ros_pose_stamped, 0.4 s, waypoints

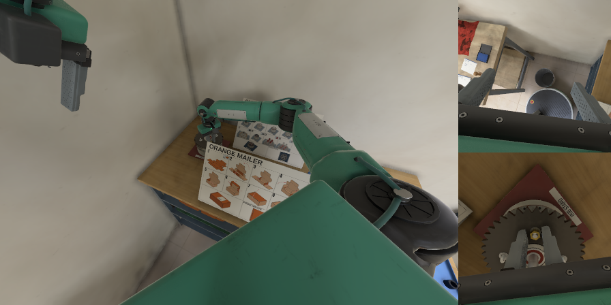R 700 -256 114, 0 0 -100, -11 99 0, 21. L 379 99 619, 10 59 -80, 64 -66 -40, 110. Base. Head -30 49. Camera 124 -40 714, 57 -33 -75, -50 -87 0
right_pose: {position: {x: 0.6999, y: -0.2561, z: 0.1143}, orientation: {x: -0.053, y: 0.999, z: -0.001, w: 0.000}}
right_gripper: {position: 0.0211}
left_pose: {position: {x: 0.3789, y: 0.0994, z: 0.6186}, orientation: {x: -0.897, y: -0.312, z: -0.150, w: 0.274}}
left_gripper: {position: 0.1100}
base: {forward: 0.0000, left: 0.0000, turn_left: 0.000}
head: {pan: -0.520, tilt: 0.851}

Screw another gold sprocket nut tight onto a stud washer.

right_pose: {position: {x: 0.6994, y: -0.2560, z: 0.1140}, orientation: {x: -0.053, y: 0.999, z: -0.001, w: 0.000}}
right_gripper: {position: 0.0091}
base: {forward: 0.0001, left: 0.0000, turn_left: 0.000}
head: {pan: -0.518, tilt: 0.851}
